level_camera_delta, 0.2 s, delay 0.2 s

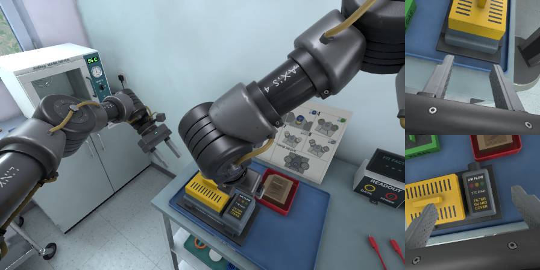R 97 419 335, 29 86 41, 82 0 -57, 99. L -106 496 507, 63 64 -43, -57 0 -82, 49. Base. Camera 1478, 0 61 79, 100 0 0

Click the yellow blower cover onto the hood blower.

R501500498 L500501500
